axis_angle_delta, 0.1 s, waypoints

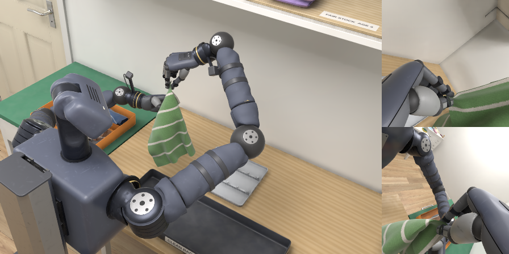R 450 12 437, -3 31 -95, -61 75 26, 0, tips 15 39 125, 16 53 126, 6 45 62, -10 43 56, -22 42 51. L 503 41 281, -36 -93 -4, -93 36 0, 0, tips 14 -41 125, 21 -52 126, 3 -47 125, -13 -47 122, -28 -49 109. Camera -444 -703 1183, 64 45 -62, 60 -80 5

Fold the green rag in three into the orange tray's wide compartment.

right position: 0.0 0.0 0.0; rotation: -0.47 0.57 -0.67 0.2; gripper: 0.0; thumb: 0.4 3.6 -1.8; index: 0.7 -3.5 -2.0; middle: 0.0 -0.1 0.1; ring: 0.0 0.0 0.0; little: 0.0 0.0 0.0
left position: 0.0 0.0 0.0; rotation: 0.00 -0.02 -1.00 0.7; gripper: 0.0; thumb: 0.5 -3.4 -1.8; index: -0.2 2.1 -1.0; middle: 0.2 0.7 -0.4; ring: 0.0 0.0 0.0; little: 0.0 0.0 0.0
